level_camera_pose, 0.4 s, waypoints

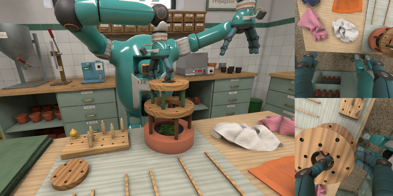R 50 105 562, 2 100 0, -53 1 85, 59, tips 0 -38 145, 12 37 147, -12 37 147. L 380 3 611, 0 100 0, -98 0 -19, 126, tips 0 75 145, 12 -74 147, -12 -74 147. Base. Camera 1160, -1 30 95, 100 4 0
R512526391502600500447501585059t500500500i500500500m500500500 L595501403500600500402500481126t500500500i500500500m500500500 B500500500

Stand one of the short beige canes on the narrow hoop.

R513518391502600500447501585060t500499500m500501500
